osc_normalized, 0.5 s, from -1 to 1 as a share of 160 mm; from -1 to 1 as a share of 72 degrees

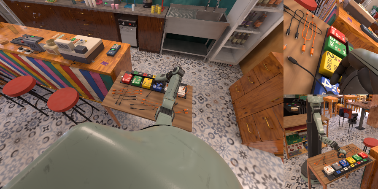R 645 265 91, 5 0 -100, -9 100 -1, 7, tips 22 38 129, 24 75 130, 8 52 90, -13 49 80. Base. Head 38 57. Camera 86 43 817, 44 34 -84, 61 -79 0

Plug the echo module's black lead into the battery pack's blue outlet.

[-0.034, -0.028, -0.025, 0.000, 0.064, 0.030, 0.88, 0.000, 0.000, 0.000, 0.000, 0.000, 0.000, 0.000, 0.000, 0.000, 0.000, 0.000, 0.000, 0.000, 0.000, 0.000, 0.000, 0.000]
